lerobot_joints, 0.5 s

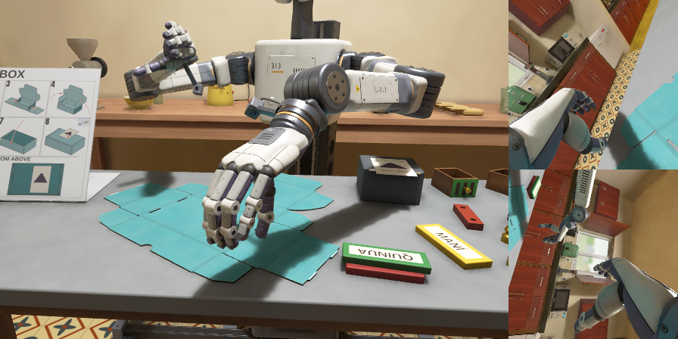R joints 76 45 -64 118 18 -39 -1, 632 -69 283, 97 0 -23, 8 92 37, 96, tips 15 -12 123, 21 106 124, 4 106 125, -13 107 122, -28 104 102. L joints 84 30 -78 52 67 -42 10, 825 244 84, 28 3 -96, -93 26 -26, 62, tips 15 -8 124, 21 -86 125, 4 -85 125, -12 -86 122, -28 -88 109. Torso joints 578. Base. Camera 1151 444 287, -83 -46 -31, -49 87 1
{"right_j1.pos": 75.5, "right_j2.pos": 44.9, "right_j3.pos": -64.4, "right_j4.pos": 118.1, "right_j5.pos": 17.8, "right_j6.pos": -39.2, "right_j7.pos": -0.7, "right_grip.pos": 100, "right_thumb_x.pos": 15.0, "right_thumb_y.pos": -12.1, "right_thumb_z.pos": 123.1, "right_index_x.pos": 21.1, "right_index_y.pos": 105.7, "right_index_z.pos": 124.2, "right_middle_x.pos": 4.0, "right_middle_y.pos": 106.3, "right_middle_z.pos": 125.3, "right_ring_x.pos": -12.5, "right_ring_y.pos": 106.7, "right_ring_z.pos": 121.6, "right_little_x.pos": -28.1, "right_little_y.pos": 104.4, "right_little_z.pos": 102.2, "left_j1.pos": 83.8, "left_j2.pos": 30.1, "left_j3.pos": -78.3, "left_j4.pos": 52.4, "left_j5.pos": 66.9, "left_j6.pos": -42.4, "left_j7.pos": 10.1, "left_grip.pos": 65, "left_thumb_x.pos": 14.8, "left_thumb_y.pos": -8.2, "left_thumb_z.pos": 124.2, "left_index_x.pos": 21.0, "left_index_y.pos": -85.6, "left_index_z.pos": 125.2, "left_middle_x.pos": 4.1, "left_middle_y.pos": -85.3, "left_middle_z.pos": 125.1, "left_ring_x.pos": -12.4, "left_ring_y.pos": -85.7, "left_ring_z.pos": 121.7, "left_little_x.pos": -27.7, "left_little_y.pos": -87.9, "left_little_z.pos": 109.5, "t1.pos": 578.2, "forward.pos": 0.0, "left.pos": 0.0, "turn_left.pos": 0.0}

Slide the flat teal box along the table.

{"right_j1.pos": 81.0, "right_j2.pos": 38.0, "right_j3.pos": -65.6, "right_j4.pos": 114.8, "right_j5.pos": 37.3, "right_j6.pos": -66.3, "right_j7.pos": 31.6, "right_grip.pos": 100, "right_thumb_x.pos": 14.9, "right_thumb_y.pos": -12.0, "right_thumb_z.pos": 123.1, "right_index_x.pos": 21.1, "right_index_y.pos": 105.6, "right_index_z.pos": 124.3, "right_middle_x.pos": 3.9, "right_middle_y.pos": 106.3, "right_middle_z.pos": 125.3, "right_ring_x.pos": -12.6, "right_ring_y.pos": 106.7, "right_ring_z.pos": 121.6, "right_little_x.pos": -28.1, "right_little_y.pos": 104.4, "right_little_z.pos": 102.2, "left_j1.pos": 84.0, "left_j2.pos": 30.1, "left_j3.pos": -78.3, "left_j4.pos": 52.3, "left_j5.pos": 67.1, "left_j6.pos": -42.6, "left_j7.pos": 9.9, "left_grip.pos": 65, "left_thumb_x.pos": 14.8, "left_thumb_y.pos": -8.2, "left_thumb_z.pos": 124.2, "left_index_x.pos": 20.8, "left_index_y.pos": -85.4, "left_index_z.pos": 125.2, "left_middle_x.pos": 4.1, "left_middle_y.pos": -85.2, "left_middle_z.pos": 124.9, "left_ring_x.pos": -12.3, "left_ring_y.pos": -85.1, "left_ring_z.pos": 121.8, "left_little_x.pos": -27.9, "left_little_y.pos": -87.4, "left_little_z.pos": 109.4, "t1.pos": 575.3, "forward.pos": 0.0, "left.pos": 0.0, "turn_left.pos": 0.0}
